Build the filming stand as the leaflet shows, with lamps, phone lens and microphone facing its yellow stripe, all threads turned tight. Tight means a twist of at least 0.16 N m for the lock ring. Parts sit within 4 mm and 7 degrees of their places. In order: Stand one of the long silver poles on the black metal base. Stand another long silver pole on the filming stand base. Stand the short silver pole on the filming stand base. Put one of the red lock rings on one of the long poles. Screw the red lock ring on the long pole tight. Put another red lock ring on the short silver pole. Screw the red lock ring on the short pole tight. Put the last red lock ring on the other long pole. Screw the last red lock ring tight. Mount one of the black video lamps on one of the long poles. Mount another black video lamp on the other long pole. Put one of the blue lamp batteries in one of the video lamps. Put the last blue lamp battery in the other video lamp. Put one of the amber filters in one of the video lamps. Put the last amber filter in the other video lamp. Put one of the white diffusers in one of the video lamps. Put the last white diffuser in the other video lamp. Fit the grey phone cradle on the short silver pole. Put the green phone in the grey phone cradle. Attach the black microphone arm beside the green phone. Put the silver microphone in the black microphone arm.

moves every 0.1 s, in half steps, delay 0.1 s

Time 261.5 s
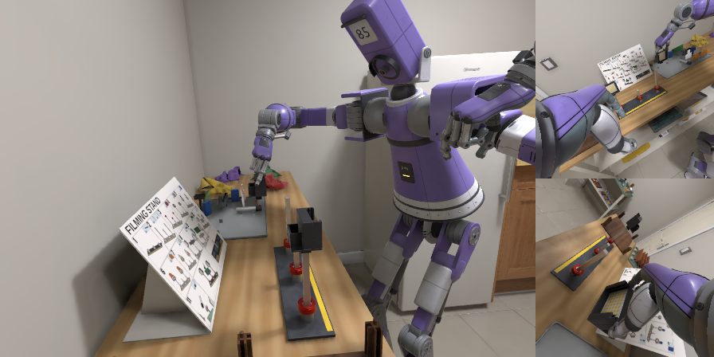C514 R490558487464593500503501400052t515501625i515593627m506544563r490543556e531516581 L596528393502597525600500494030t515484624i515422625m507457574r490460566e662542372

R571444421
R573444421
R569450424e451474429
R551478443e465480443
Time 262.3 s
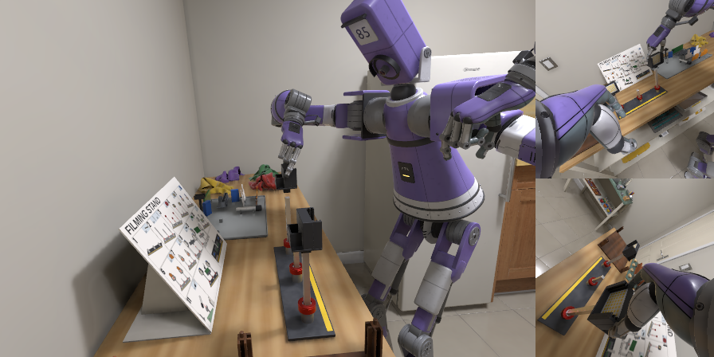C514 R511547463464593500504501400052t515501625i515593627m506544563r490543556e516512560 L596528393502597525600500494030t515484624i515422625m507457574r490460566e662542372

hold
hold
R500502500
R499504502499500497500
R499504502
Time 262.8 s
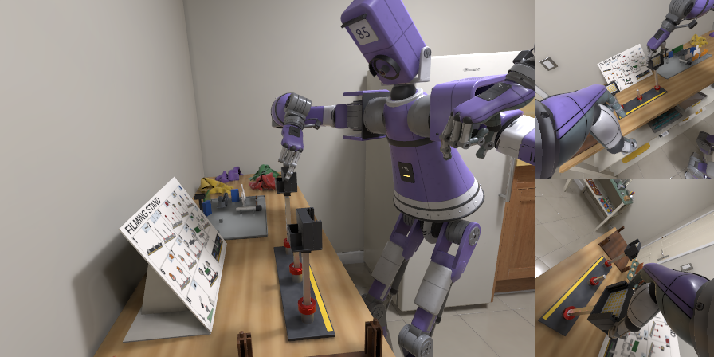C514 R511550463464593500504501400052t515501625i515593627m506544563r490543556e516513560 L596528393502597525600500494030t515484624i515422625m507457574r490460566e662542372

R500502500500500500500
R500500500
hold
hold
R500502500
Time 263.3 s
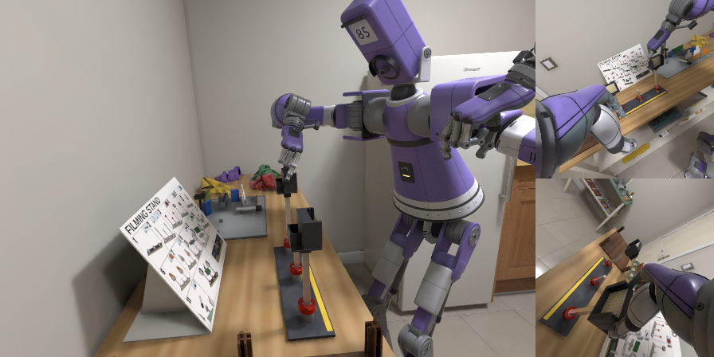C514 R511550463464593499504501400052t515501625i515593627m506544563r490543556e516514561 L596528393502597525600500494030t515484624i515422625m507457574r490460566e662542372

R500504500
R500506500
R500506500
R500508500
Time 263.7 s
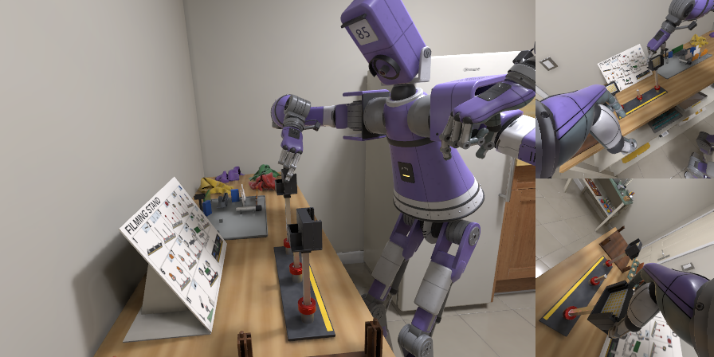C514 R511551463464593499504501400052t515501625i515593627m506544563r490543556e516514561 L596528393502597525600500494030t515484624i515422625m507457574r490460566e662542372

R502508501
R502510501
R500510500
R501510498
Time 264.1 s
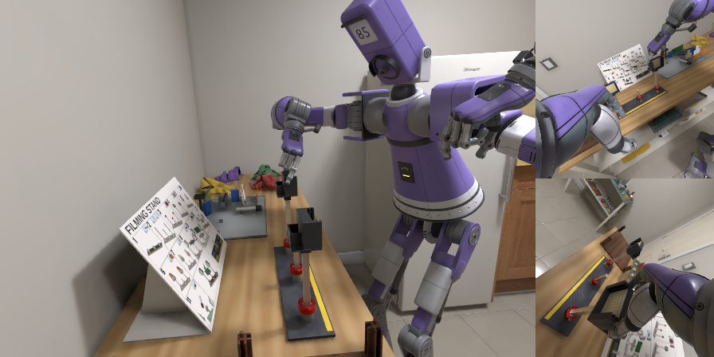C514 R511553463464593499504501400052t515501625i515593627m506544563r490543556e516515561 L596528393502597525600500494030t515484624i515422625m507457574r490460566e662542372

R501510498
R503512499
R500510500
R500506500
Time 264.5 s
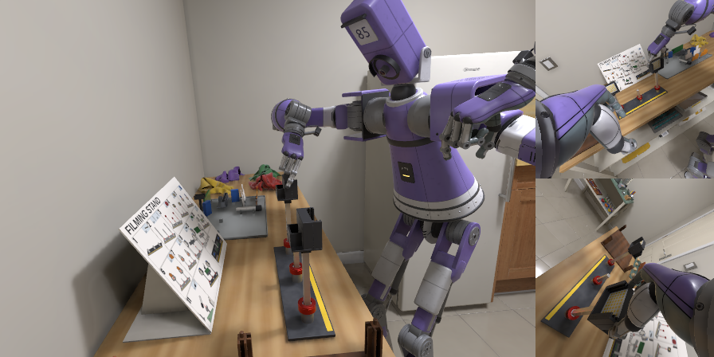C514 R512555463464593499504501400052t515501625i515593627m506544563r490543556e516516561 L596528393502597525600500494030t515484624i515422625m507457574r490460566e662542372

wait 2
Rt500508501i501494501
Rt500501500i500499500
R499494502t501500500i499500500
R499480502t500501500i499500500
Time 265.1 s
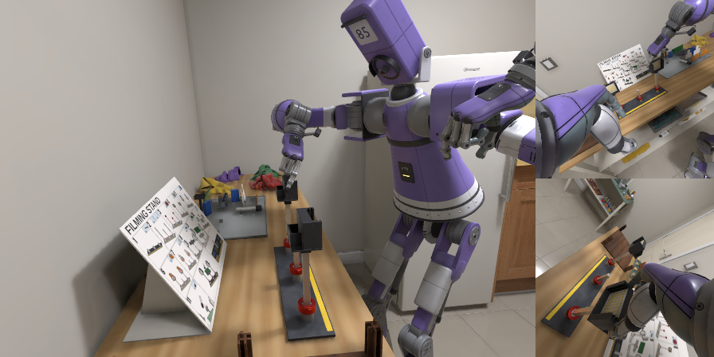C514 R512556463464593499504501400054t515500625i515594627m506544563r490543556e516516561 L596528393502597525600500494030t515484624i515422625m507457574r490460566e662542372

R497460503t500501500i500499500
R493438506500504500500
R480438522499514497500t500501500i501501500m500499511r500498510
R451474552498532495500t500508501i500495501m500499508r500498508
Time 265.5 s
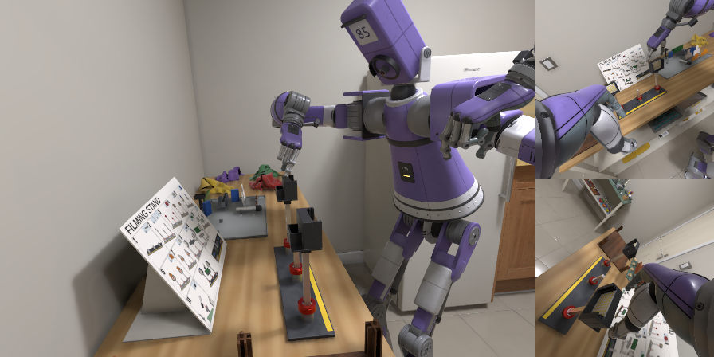C514 R510546464464593500502501400053t515501625i515593627m506544563r490543556e516513561 L596528393502597525600500494030t515484624i515422625m507457574r490460566e662542372

R427508580497546492500t500500499i500501498m500500509r500498508e541500564
R415524593495552491500t500504499i500496498
R418524592495554491500t500506499i500496498
R416526591497554490500t500510500i500490500
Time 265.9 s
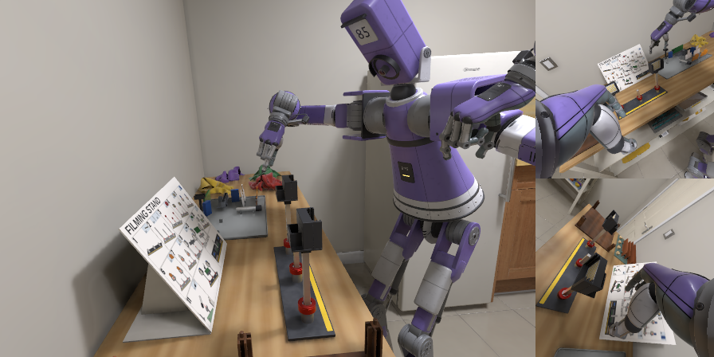C514 R496547481471595507470498405047t515505625i515590625m506543574r490540566e524513572 L596528393501597525600500494030t515484624i515422625m507457574r490460566e662542372

R415524593497554490500t500511500i500487500
R415524593497554492500t500510500i500487500
R418524592497554492500t500509500i500488500
R415526593495554491500t500508500i500495500
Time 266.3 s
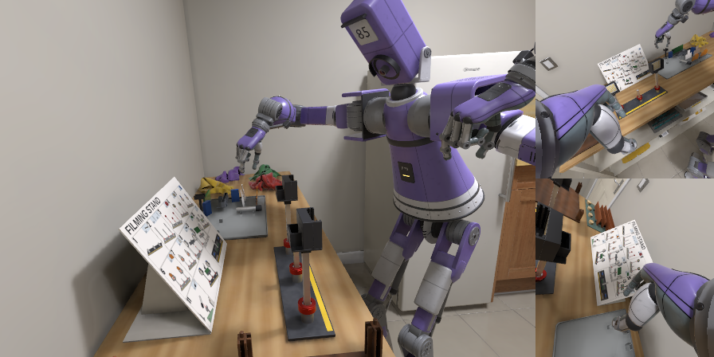C514 R478552501483597514435499424027t515517625i515575625m506544574r490540566e531515581 L596528393501597525600500494030t515484624i515422625m507457574r490460566e662542372

R414524595494554493500t500502500i500496500
R415524593493554497500t500503500
R415524593491556501500t500504499i500493499m500500499
R417526594491554501500t500501500i500499500m499500500
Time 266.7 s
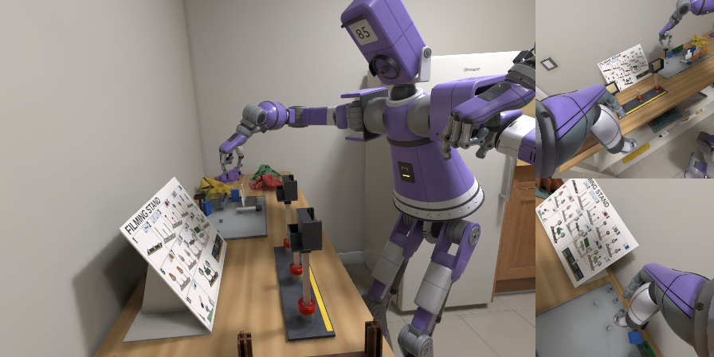C514 R461558521493599513411500455019t515522625i515570625m506544574r490540566e534516583 L596528393501597525600500494030t515484624i515422625m507457574r490460566e662542372

R416524596491554501500t500501500m500500501e493500495
R416524596491554501500t500499500m500500501e483502484
R415524593491554501500e477504478
R418528592491554501500e471506471
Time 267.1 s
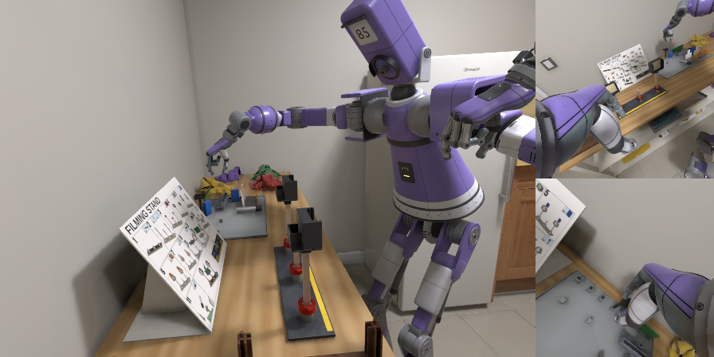C514 R444563542499600508400499494018t515524624i515569625m506543575r490540566e533516582 L596528393501597525600500494030t515484624i515422625m507457574r490460566e662542372

R423530585491550501500
R431540576493546501500
R445550557495536502500
R459564542497526501500
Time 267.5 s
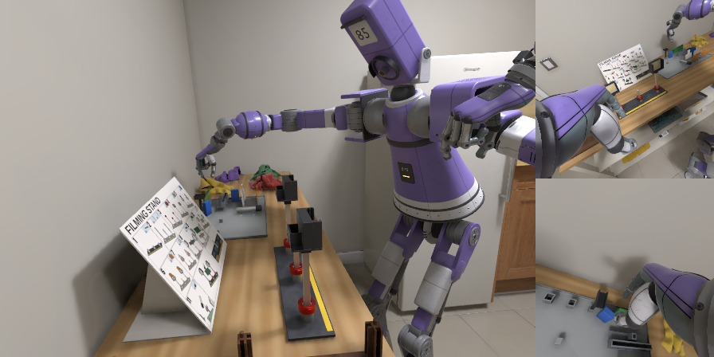C514 R429571559501600501404500529018t515524624i515569625m506543575r490540566e525518574 L596528393501597525600500494030t515484624i515422625m507457574r490460566e662542372

R474574526499516502500
R487588510
R494588500
R497574497499500502500
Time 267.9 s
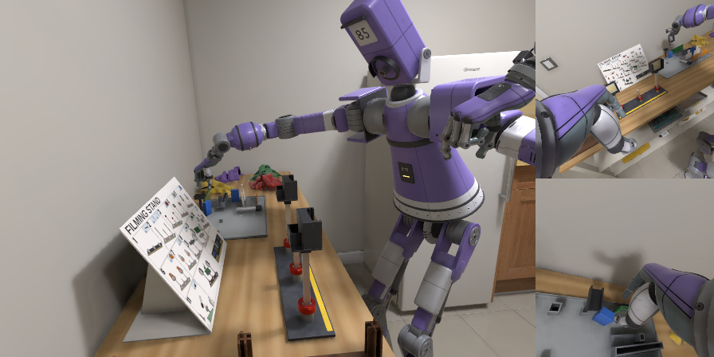C514 R424587565501600500408501538018t515524624i515569625m506543575r490540566e520524567 L596528393502597525600500494030t515484624i515422625m507457574r490460566e662542372

R499552497
R501526498
hold
R500500500
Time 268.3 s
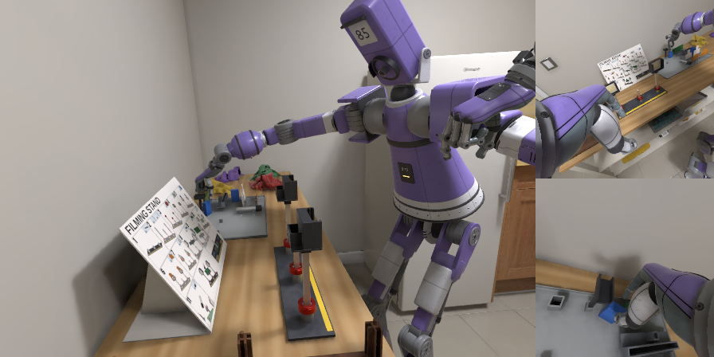C514 R424596564500600500408500539018t515524624i515569625m506543575r490540566e519529564 L596528393502597525600500494030t515484624i515422625m507457574r490460566e662542372

hold
R500506500
R501516498
R501526498501502498500
R500530500
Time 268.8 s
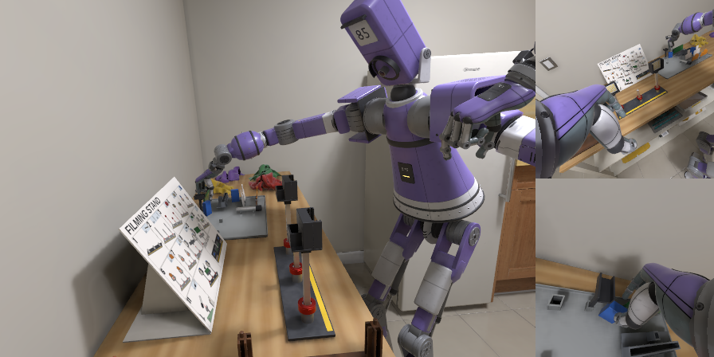C514 R424598564500600500408500539018t515524624i515569625m506543575r490540566e519530563 L596528393502597525600500494030t515484624i515422625m507457574r490460566e662542372

R498526499500500500500
hold
R500504500
Rt500501500i500499500
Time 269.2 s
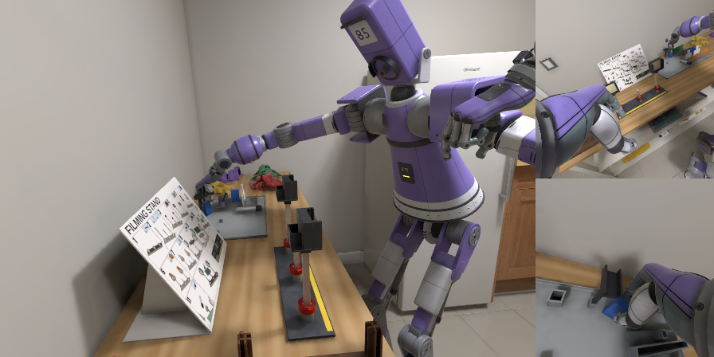C514 R424603564501600500408501539018t515524624i515569625m506543575r490540566e518533561 L596528393502597525600500494030t515484624i515422625m507457574r490460566e662542372

Rt500505500i500495500
hold
Rt500504500i500495500
Rt500504500i500495500
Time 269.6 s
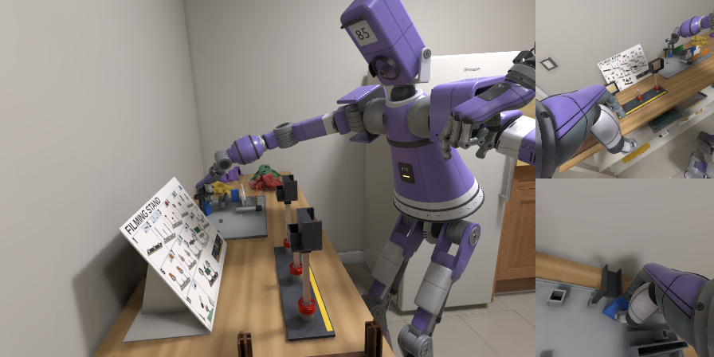C514 R424603564501600500408501539012t515528624i516565625m506543575r490540566e518533561 L596528393502597525600500494030t515484624i515422625m507457574r490460566e662542372

Rt500504500i500495500
Ri500495500
Rt499499500i500495500
Rt500504499i501496499m500500499
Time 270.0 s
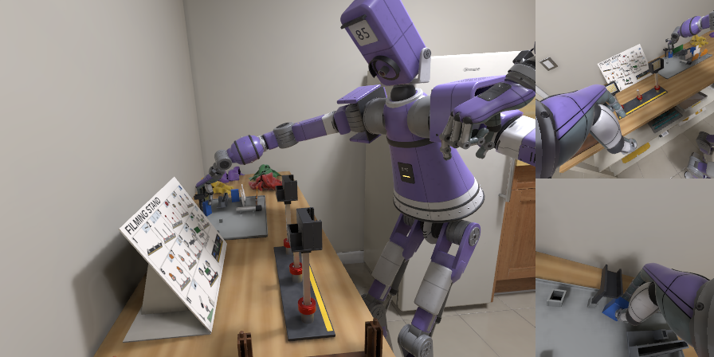C514 R424603564501600500408501539007t515530625i515561626m506543575r490540566e518533561 L596528393502597525600500494030t515484624i515422625m507457574r490460566e662542372

Rt500509497i501492497m500500497r500501498
R500500500t501515496i502489496r500500497
R500496500m500500497
R500490500i502488496m500500497r500500497
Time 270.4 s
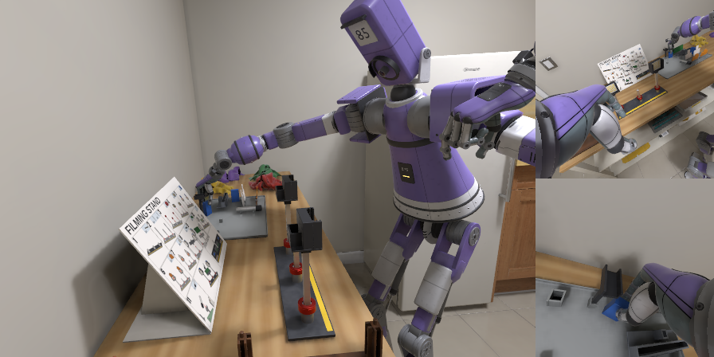C514 R424603564501600500408501539005t515531624i516560625m506544572r490540564e518533561 L596528393502597525600500494030t515484624i515422625m507457574r490460566e662542372

R500484500m500500497r500500497
R500480500m500500497
R500484500m500500497r500501497
hold
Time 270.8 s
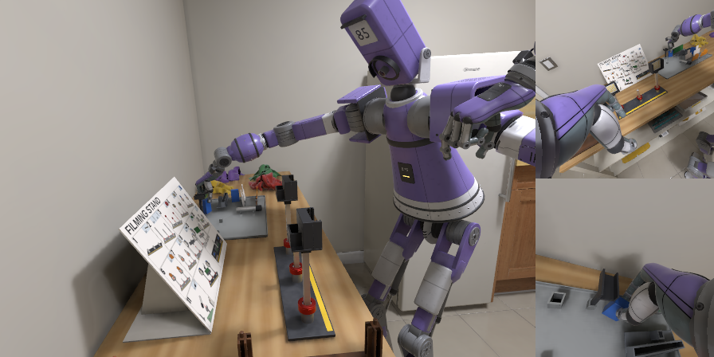C514 R424600564501600500408500539005t515532624i516560625m506544568r490540560e519531562 L596528393502597525600500494030t515484624i515422625m507457574r490460566e662542372

Rm500500497r500501497
hold
R500498500t502512497m500500497r500501498
R500478500e500484504
R500450500e505470515
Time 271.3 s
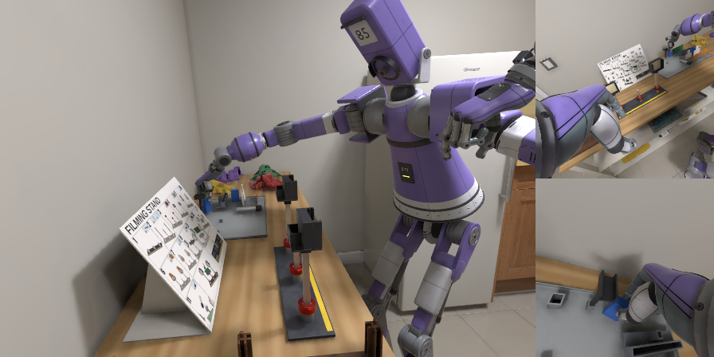C514 R424599564501600500408501539005t515532624i516560625m507544565r490542557e519531562 L596528393502597525600500494030t515484624i515422625m507457574r490460566e662542372

R500418500m500501498r500501499
R500396500
R501388496500496500500
R505402493500492500500
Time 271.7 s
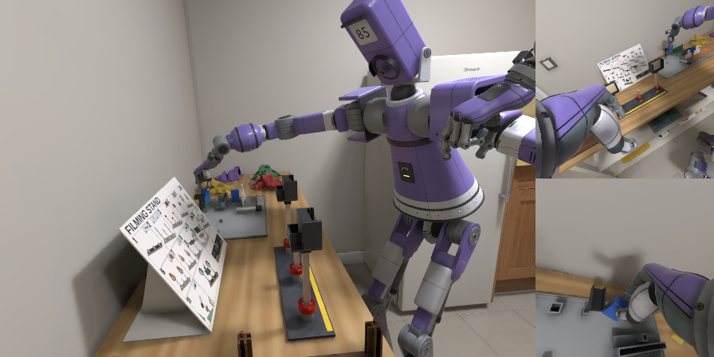C514 R424584564500600500408500539006t515532624i516560625m507545563r490543556e520524567 L596528393502597525600500494030t515484624i515422625m507457574r490460566e662542372

R509422489501486498500
R512434481500476500500
R517456473500466500500
R522470466498456499500
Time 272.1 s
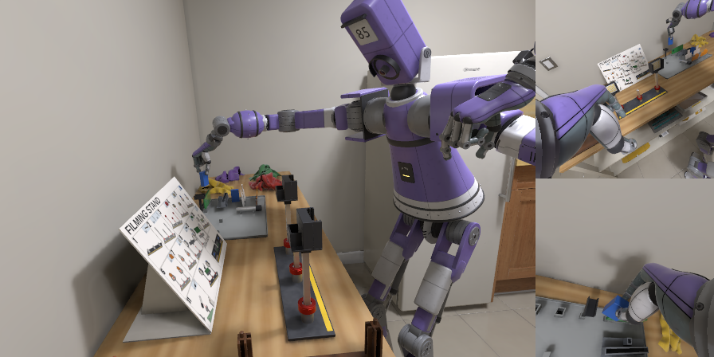C514 R426566562500600501404500529006t516532624i516560625m507545562r490543556e523518571 L596528393502597525600500494030t515484624i515422625m507457574r490460566e662542372

R531492456498444499500
R535506450500434500500
R537520446500430500500
R537526446498428499500e513504512
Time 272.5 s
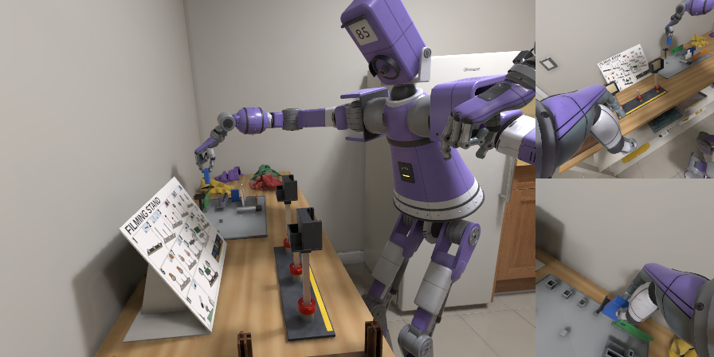C514 R432563553500600501400500490006t516532624i516560625m507545562r490543556e527518577 L596528393502597525600500494030t515484624i515422625m507457574r490460566e662542372

R538530444498426499500e505502504
R538530444498428499500
R538532444498428499500
R537532446498428499500
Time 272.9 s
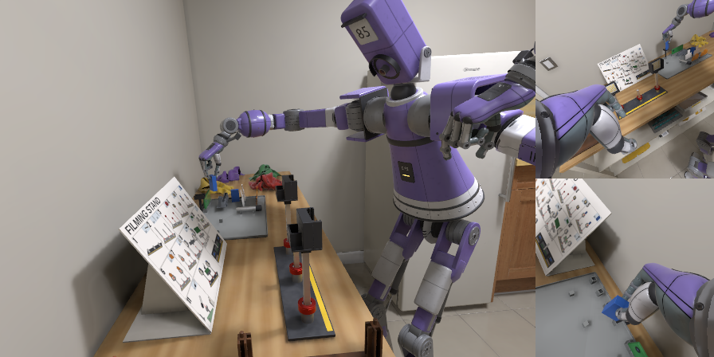C514 R439569541499600501419500441006t516532624i516560625m507545562r490543556e529519578 L596528393502597525600500494030t515484624i515422625m507457574r490460566e662542372

R538530444498428499500
R538530444498428499500
R538530442501426498500
R537530446501428498500
